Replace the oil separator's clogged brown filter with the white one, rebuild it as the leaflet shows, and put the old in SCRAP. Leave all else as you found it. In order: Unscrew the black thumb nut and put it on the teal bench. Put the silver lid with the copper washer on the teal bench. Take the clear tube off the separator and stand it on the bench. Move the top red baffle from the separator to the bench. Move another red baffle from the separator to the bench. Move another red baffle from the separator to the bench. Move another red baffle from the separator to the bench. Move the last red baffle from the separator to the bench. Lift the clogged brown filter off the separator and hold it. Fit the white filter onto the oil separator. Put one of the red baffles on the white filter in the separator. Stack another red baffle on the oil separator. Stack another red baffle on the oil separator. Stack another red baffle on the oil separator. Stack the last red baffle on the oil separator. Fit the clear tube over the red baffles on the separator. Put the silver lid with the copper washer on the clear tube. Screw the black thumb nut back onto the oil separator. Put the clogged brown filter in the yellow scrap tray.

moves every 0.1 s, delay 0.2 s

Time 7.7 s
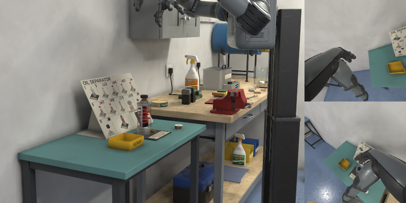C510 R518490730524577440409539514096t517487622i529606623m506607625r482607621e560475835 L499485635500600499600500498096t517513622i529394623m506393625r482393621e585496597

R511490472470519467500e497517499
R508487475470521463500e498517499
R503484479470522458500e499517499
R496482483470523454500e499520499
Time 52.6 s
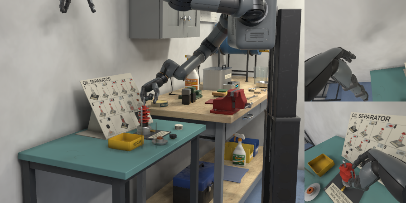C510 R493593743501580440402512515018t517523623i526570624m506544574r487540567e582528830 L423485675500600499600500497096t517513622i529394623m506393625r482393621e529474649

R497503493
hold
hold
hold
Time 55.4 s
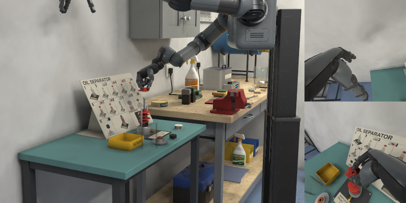C510 R489574738500580440402511515003t515533623i525562624m506544566r487541558e574521832 L423485675501600499600499498096t517513622i529394623m506393625r482393621e529474649

R528519531e523493514
R525530528e521501507
R520540521e516511499
R515548516e512520492
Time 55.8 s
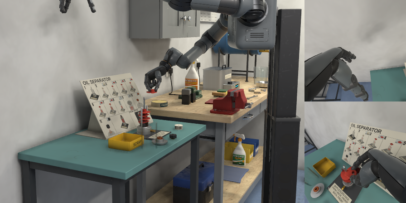C510 R500579750500580440402511514003t516534623i525562624m506545564r487542557e585517839 L423485675500600499600500497096t517513622i529394623m506393625r482393621e529474649

R512551513e509524487
R512550512e508525485
R513550511e506525483
R511547510e503524481
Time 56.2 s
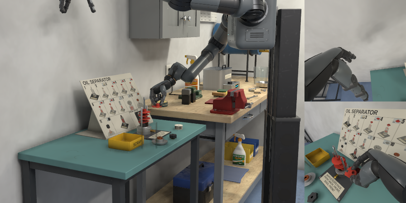C510 R506600757501580440402511514003t516534623i525562624m506545564r487542557e595524838 L423485675501600499600499497096t517513622i529394623m506393625r482393621e529474649

R507543506e499523480
R503537502e494521480
R501526500e491515483
R501517500e490509488
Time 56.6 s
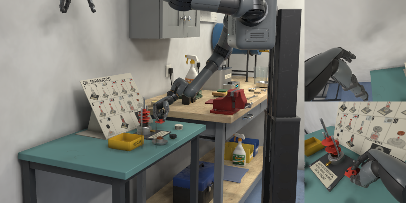C510 R509619761501580440402511514003t516534623i525562624m506545564r487542557e601534830 L423485675500600499600500498096t517513622i529394623m506393625r482393621e529474649

R502509500e490505493
Re490502497
hold
hold
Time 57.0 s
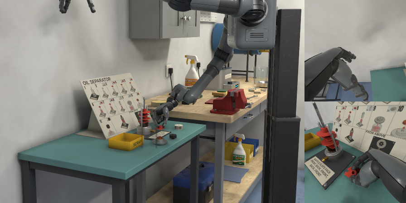C510 R509626761501580440402511514003t516534623i525562624m506545564r487542557e601539825 L423485675501600499600499498096t517513622i529394623m506393625r482393621e529474649

R501502499t503510497i499491497r500501500
R501504499t501503499i500497499r500501500
Rt500499500i500501500r500499500
Rt500499500i500501500r500499500
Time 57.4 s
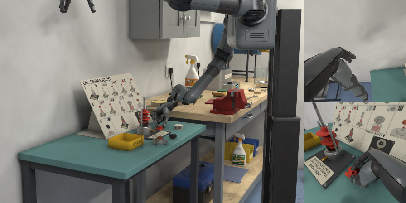C510 R509626761501580440402511514004t516533623i525562624m506545564r486543557e601540825 L423485675500600499600500497096t517513622i529394623m506393625r482393621e529474649

Rt500498500i500501500
R502499500t500498500i500502500
R502491500t500492500i500506500m500500502r500500502
R501482499t501492500i501507500m500499505r500499505
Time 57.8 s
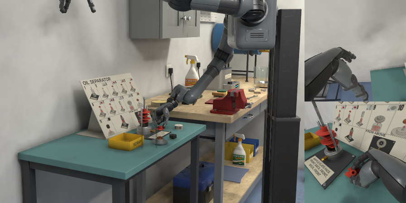C510 R509627761501580440402511514007t516531623i525564624m506545564r487542557e601540825 L423485675500600499600500497096t517513622i529394623m506393625r482393621e529474649

R496473495i501504500m500500506r500499505e481485512
R490465490m500500506r500499506e473482513
R484462486m500500506r500499505e467481510
R481461483e464482506
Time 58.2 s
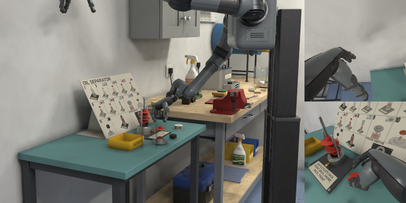C510 R507617759500580440402511514017t517524623i526570624m506544569r487541562e600536829 L423485675500600499600500497096t517513622i529394623m506393625r482393621e529474649

R480463482r500500502e463484503
R481468480m500500501e464487498
R484481478r500500501e467496490
R485493475m500500501e470505483
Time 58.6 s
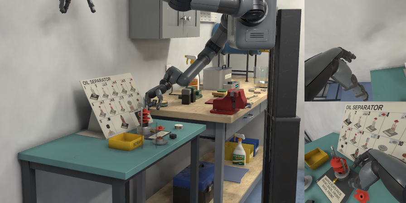C510 R498600752500580440402511514018t517523623i526570624m506544574r487540566e590528833 L423485675500600499600500498096t517513622i529394623m506393625r482393621e529474649

R487502475e474510479
R490506477e478511478
R493507481e481509480
R495505486
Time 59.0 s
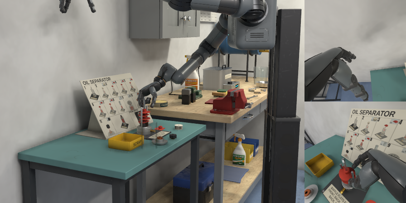C510 R491597742501580440402511514018t517523623i526570624m506544575r487540567e580529828 L423485675500600499600500497096t517513622i529394623m506393625r482393621e529474649

R498502493
hold
hold
hold
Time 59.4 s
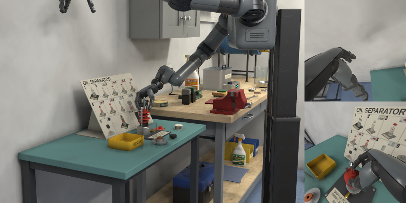C510 R488599737500580440402511514018t517523623i526570624m506544575r487540567e577533823 L423485675500600499600500498096t517513622i529394623m506393625r482393621e529474649

hold
R501502499t500504500i500497500
hold
hold
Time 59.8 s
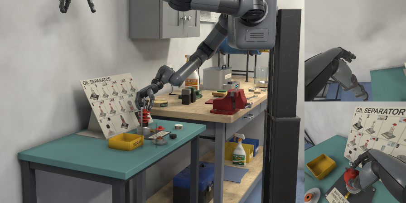C510 R488599737500580440402511514018t517523623i526570624m506544575r487540567e577533823 L423485675500600499600500497096t517513622i529394623m506393625r482393621e529474649

R502501500t500503500i500497500
Rt500503501i500497501
hold
Rt500503500i500496500
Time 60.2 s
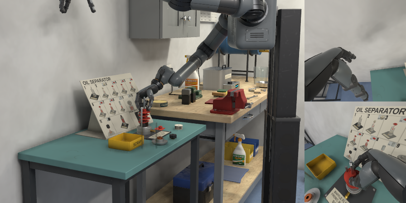C510 R488599737500580440402511514011t517528623i525567624m506544575r487540567e577533823 L423485675500600499600500497096t517513622i529394623m506393625r482393621e529474649

Rt500505500i499494500
Rt500506500i499494500
Rt500501500i500499500
Rt501506498i500494498m500500499r500500499
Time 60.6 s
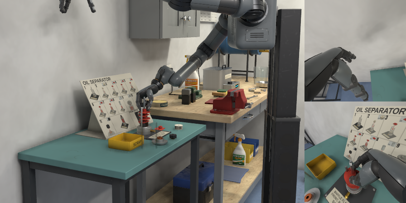C510 R488599737500580440402511514006t517531624i525562625m506544575r487540567e577533823 L423485675500600499600500497096t517513622i529394623m506393625r482393621e529474649

R502500500t501511496i499489495m500500497r500500497
R502492499t502515495i499486494
R502483499t501512496i499489496m500500497r500500497
R502475500t501510497i499491497m500500497r500500497
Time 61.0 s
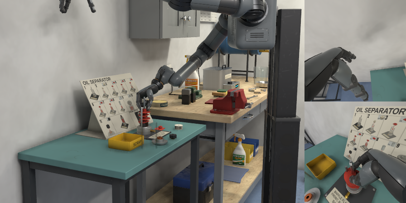C510 R488599737500580440402511514004t517532624i525561625m506544573r487540565e577533823 L423485675500600499600500497096t517513622i529394623m506393625r482393621e529474649

R502470500t502511497i499490497m500500497r500500497
R502467500t503513496i499488496m500500497r500500497
R502467500i499487495m500500497r500500497e485481507
R502471500t503511497i499489496m500500497e486482505
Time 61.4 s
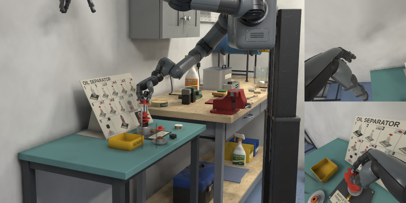C510 R488587736500580440402511515004t515532623i525561625m506544570r487540561e575529827 L423485675500600499600500497096t517513622i529394623m506393625r482393621e529474649

R503475500t503506499i499493498m500500497r500501498e488485503
R508484500t503504499i500495498m500500497e493491502
R516494500t503505499r500501499e499498501
R529500500r500502499e509502504
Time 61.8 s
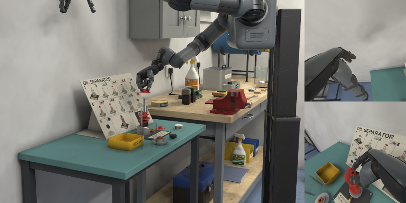C510 R489574736500580440402511514004t516532623i525561625m506544566r487541558e573521831 L423485675500600499600499497096t517513622i529394623m506393625r482393621e529474649

R540503500e516504506
R547507501e522505507
R549510500500500500500t502507498i500493498e524507505
R544521500t502509498i499492498e523511501
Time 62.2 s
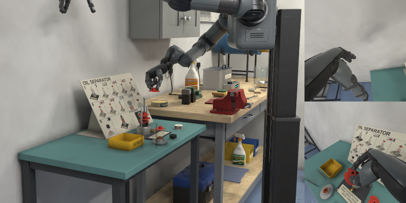C510 R502574736500580440402511515005t517531623i525561624m506544564r486543557e580522834 L423485675501600499600499498096t517513622i529394623m506393625r482393621e529474649

R536533499500500500500t502510497i499490497e521515495
R527542499t502508498i499491498m500501499r500500499e518519490
R522547499t502505499i500494499e515521487
R519549500m500501500r500499500e514521485
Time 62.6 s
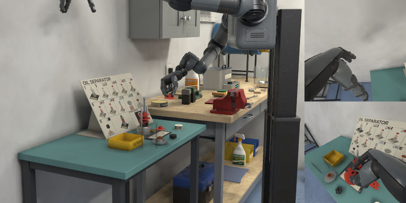C510 R519584736500580440402511515004t516532623i525561625m506544564r486543557e594526836 L423485675500600499600500497096t517513622i529394623m506393625r482393621e529474649

R518549500m500500501r500500501e514521482
R516548500t501506498i499493497e512520481
R514545500t501508498i499492497e509519480
R509541500t501507498i499494497m500500499r500500499e505518479
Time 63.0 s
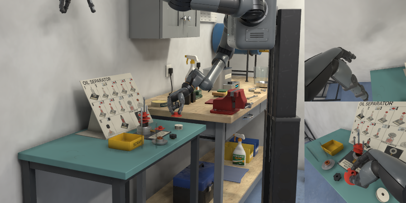C510 R527606736500580440402511514005t517532623i525562625m506545564r487542557e604535830 L423485675501600499600499497096t517513622i529394623m506393625r482393621e529474649

R504536500t502506499i499495499m500499500e501516480
R501527500t503507498i500493498e496512484
R501517501t503509498i499492498e494508489
R501508501t502507498i499492497m500501499e492504495
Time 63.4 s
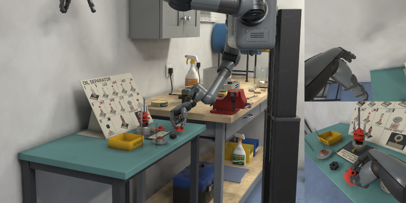C510 R530623736500580440402511514005t516532623i525562625m506545564r486543557e611543821 L423485675500600499600500497096t517513622i529394623m506393625r482393621e529474649

Rt502505499i500494498m500501500e490502498
Rr500500501
hold
Rt501504499i500496499
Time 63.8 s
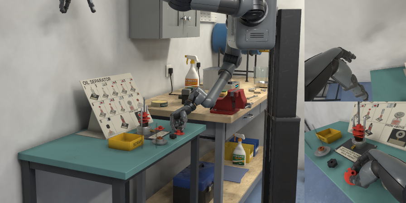C510 R530626736500580440402511514005t517532623i525561625m506545564r486542556e612545818 L423485675500600499600500498096t517513622i529394623m506393625r482393621e529474649

R501502500t500502500i500499500
R502504500t500499500i500501500r500500499
Ri500501500
Rt500498500i500502500
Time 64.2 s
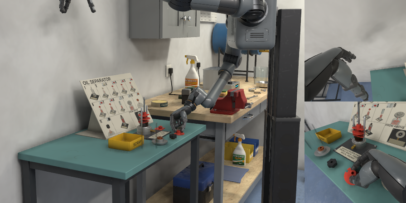C510 R530626736500580440402511514006t517531624i525562625m506545564r486542557e612545818 L423485675500600499600500497096t517513622i529394623m506393625r482393621e529474649

Rt500497500i500502500
R501500500t500494500i501505500m500499501r500499502
R501491500t500492500i501506500m500499505r500499505
R500481500t500494500m500500506r500499505
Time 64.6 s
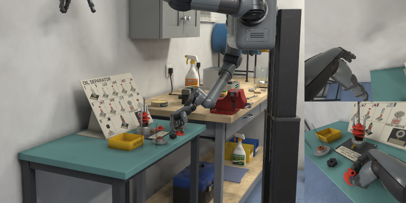C510 R530627736500580440402511514010t517529624i525564625m506545564r486542556e612545818 L423485675500600499600500497096t517513622i529394623m506393625r482393621e529474649

R493478504t500497500m500500506r500499506
R483478507m500500505r500499505
R472477512m500499504r500499504e460483517
R463476515r500500503e454480517
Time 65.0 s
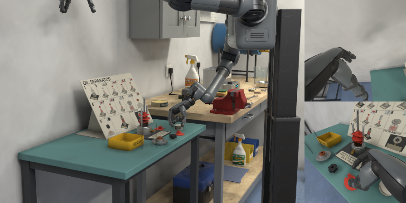C510 R527618737500580440402511515019t517522624i526570625m506544571r487541563e610542822 L423485675500600499600500497096t517513622i529394623m506393625r482393621e529474649

R459476517m500500502e453478514
R460476517e456477511
R462476515e459477507
R464480512e461479502
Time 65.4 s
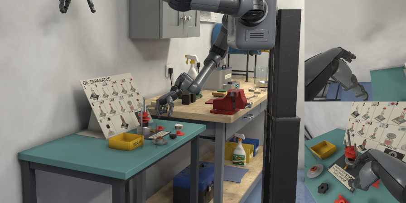C510 R510608744500580440402511515019t517522624i526570625m506544574r487540566e595534830 L423485675500600499600500498096t517513622i529394623m506393625r482393621e529474649

R470488501e464488494
R476496490
R483504481
R488507477
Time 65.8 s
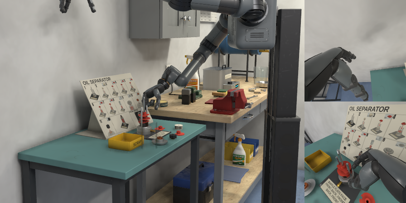C510 R495600747500580440402511515019t517522624i526570625m506544575r487541567e582526832 L423485675500600499600500498096t517513622i529394623m506393625r482393621e529474649

R493507479
R495505484
R498503492
hold
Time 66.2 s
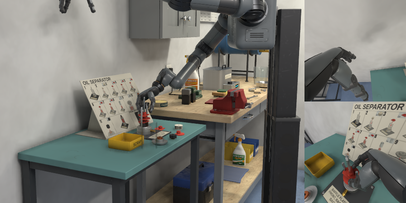C510 R489603738500580440402511515019t517522624i526570625m506544575r487541567e575530825 L423485675500600499600499498096t517513622i529394623m506393625r482393621e529474649

hold
hold
hold
hold
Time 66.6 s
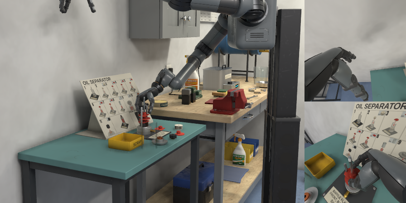C510 R488603737500580440402511515019t517522624i526570625m506544575r487541567e574531823 L423485675500600499600500497096t517513622i529394623m506393625r482393621e529474649

hold
R503501500
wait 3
R501501499t500505500i499494500
R501502498
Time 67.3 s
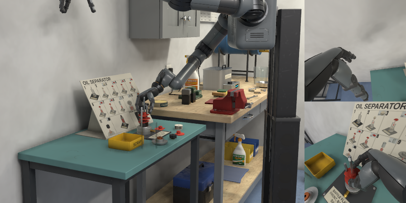C510 R488603737500580440402511515019t517522624i526570625m506544575r487541567e574531823 L423485675500600499600500497096t517513622i529394623m506393625r482393621e529474649

Rt500505500i499494500
Rt500504500i499494500
Rt500504500i500494500
Rt500504500i500494500
